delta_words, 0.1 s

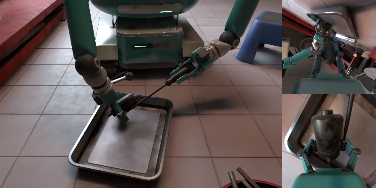R -76 535 631, 36 92 16, 42 0 -91, 85. L 128 418 687, -82 42 -38, 55 39 -74, 22. Camera 566, 0 58 81, 100 0 0

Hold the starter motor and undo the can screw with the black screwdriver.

R up 2 tipaway 0 close 10 L left 3 down 1 near 2 tipnear 1 cw 1 close 22
